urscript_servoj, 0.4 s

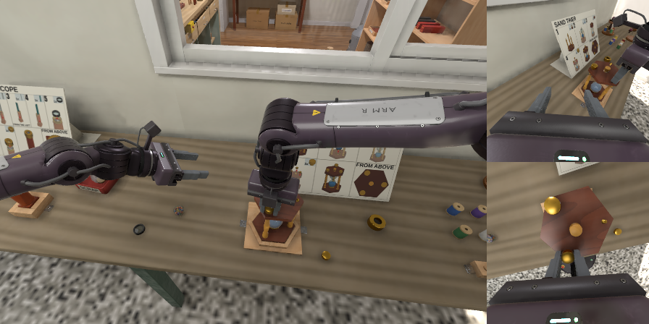R joints 105 15 -112 98 -70 11 2, 453 -26 1006, 0 0 -100, -18 -98 0, 24. L joints 94 78 -112 116 -18 11 -106, 526 173 1073, 49 -70 -53, -82 -58 1, 64. Torso joints 812. Base. Head 6 47. Camera 136 10 1523, 68 7 -73, 10 -99 0
servoj([1.8244, 0.2655, -1.9517, 1.7066, -1.2269, 0.1978, 0.0387]) # right
rq_move(200) # right
servoj([1.6471, 1.3620, -1.9591, 2.0303, -0.3143, 0.1946, -1.8428]) # left
rq_move(106) # left
set_torso([0.812])
set_base([0.000, 0.000, 0.0000])
set_head([0.1044, 0.8186])

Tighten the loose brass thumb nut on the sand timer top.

servoj([1.8240, 0.2631, -1.9541, 1.7020, -1.2257, 0.1994, 1.0005]) # right
rq_move(221) # right
servoj([1.6449, 1.3606, -1.9606, 2.0290, -0.3117, 0.1937, -1.8442]) # left
set_base([0.000, 0.000, -0.0002])
